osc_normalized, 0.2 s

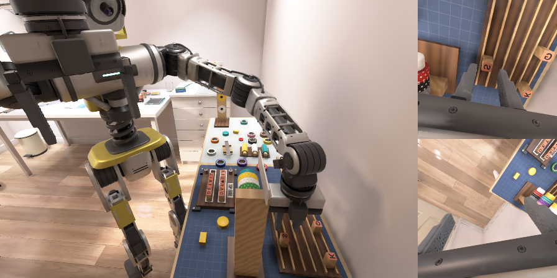R 387 -115 410, 0 0 -100, 0 100 0, 110. L 582 181 85, 0 0 -100, 71 70 0, 33. Base. Camera 708 -143 526, -69 52 -51, 63 78 -5

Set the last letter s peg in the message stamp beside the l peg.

[0.000, 0.000, 0.000, 0.000, 0.000, 0.000, -1.00, 0.008, 0.000, -0.114, 0.000, 0.000, 0.000, 0.40, 0.000, 0.000, 0.000]
